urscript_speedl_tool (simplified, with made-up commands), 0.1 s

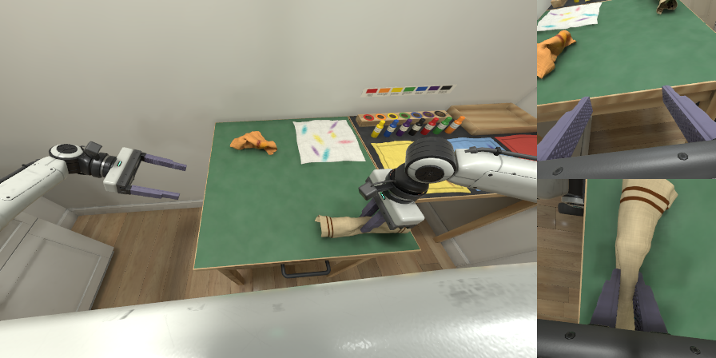R 271 485 191, 0 100 -4, -8 4 100, 17. L -285 466 327, 88 47 7, 8 0 -100, 100. Base. Head -6 54. Camera 1322, 0 81 58, 100 0 0

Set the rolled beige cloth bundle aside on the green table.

right: speedl(in_tool([-0.001, 0.006, 0.010, 0.00, 0.00, 0.00]), a=5)
right: rq_move(228)
left: speedl(in_tool([0.000, 0.000, 0.000, 0.00, 0.00, 0.00]), a=5)
left: rq_move(56)
set_base([0.000, 0.000, 0.00])
set_head([0.00, 0.00])
